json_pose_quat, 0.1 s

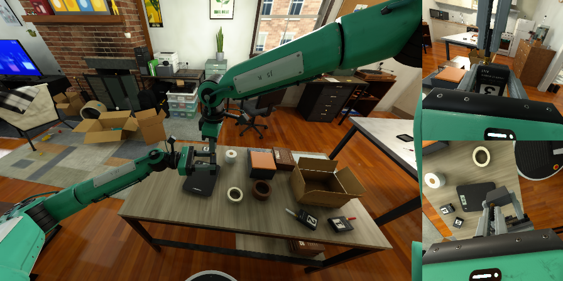R 515 -7 360, 0 0 -100, -97 24 0, 9. L 500 -4 305, -1 -100 0, -100 1 0, 54. Base. Head 0 40. Camera 141 1 709, 76 0 -65, 0 -100 0
{"right": {"position": [0.515, -0.007, 0.360], "rotation": [0.002, -0.618, 0.786, 0.001], "gripper": 0.009}, "left": {"position": [0.500, -0.004, 0.305], "rotation": [0.502, 0.497, -0.503, 0.499], "gripper": 0.054}, "base": [0.000, 0.000, 0.000], "head": [-0.001, 0.698]}

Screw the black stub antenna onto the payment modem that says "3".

{"right": {"position": [0.515, -0.007, 0.361], "rotation": [0.000, -0.617, 0.787, -0.004], "gripper": 0.007}, "left": {"rotation": [0.501, 0.497, -0.504, 0.499], "gripper": 0.044}, "head": [0.001, 0.698]}
